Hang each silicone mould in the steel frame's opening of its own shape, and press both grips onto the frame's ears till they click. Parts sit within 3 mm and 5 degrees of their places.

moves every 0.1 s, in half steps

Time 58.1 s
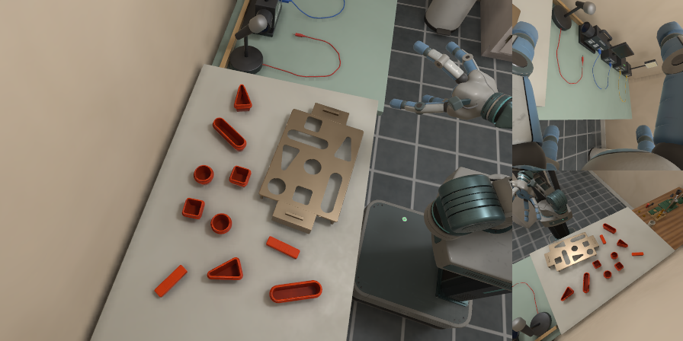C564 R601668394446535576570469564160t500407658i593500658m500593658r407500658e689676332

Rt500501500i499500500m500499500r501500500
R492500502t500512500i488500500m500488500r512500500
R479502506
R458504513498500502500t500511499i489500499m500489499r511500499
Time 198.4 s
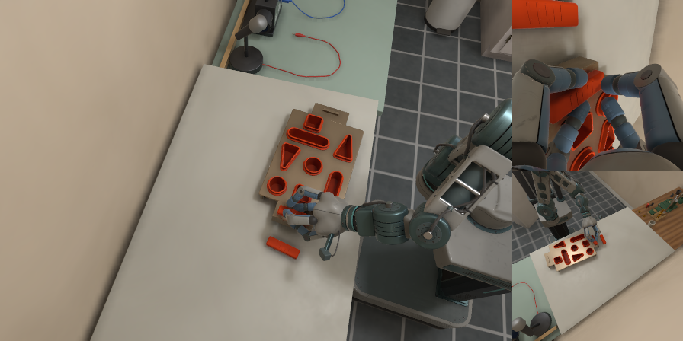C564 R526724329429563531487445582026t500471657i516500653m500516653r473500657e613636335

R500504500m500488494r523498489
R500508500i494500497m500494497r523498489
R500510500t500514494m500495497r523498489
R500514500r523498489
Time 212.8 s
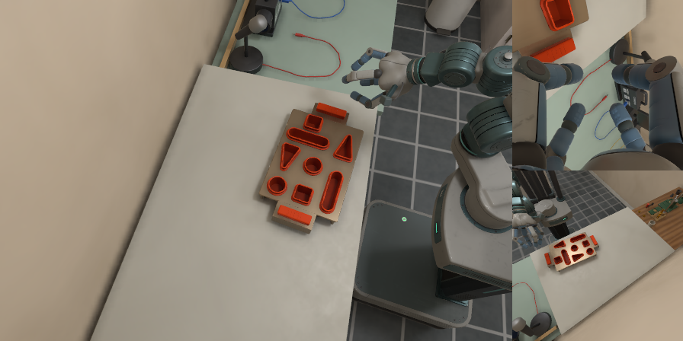C564 R569693410441570541499449586052t500464658i535500657m500535657r465500657e677635382

done
